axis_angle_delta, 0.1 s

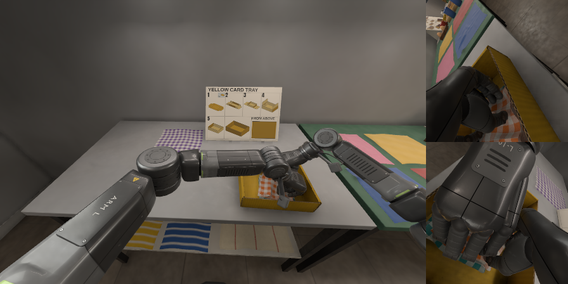R 500 -264 869, 0 0 -100, 5 100 0, 21, tips 15 29 124, 21 64 125, 4 65 125, -13 65 122, -27 67 110. L 432 -262 865, 23 -1 -97, 4 100 0, 21, tips 15 -29 125, 20 -65 125, 4 -64 125, -12 -65 122, -28 -67 109. Base. Head 2 34. Camera 119 0 1355, 78 3 -62, 4 -100 -1

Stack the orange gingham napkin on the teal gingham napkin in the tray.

right position: 0.0 0.0 0.1; thumb: 0.0 0.0 0.1; index: 0.0 0.0 0.0; middle: 0.1 -0.1 0.0; ring: 0.0 0.0 0.0; little: 0.0 0.0 0.0
left position: 0.0 0.0 0.1; gripper: 2.1; thumb: 0.0 0.0 0.0; index: 0.1 0.0 0.0; middle: 0.0 0.0 0.0; ring: 0.0 0.0 0.0; little: 0.0 0.0 0.0
base: 0.0 0.0 0.0
head: -0.2 0.0
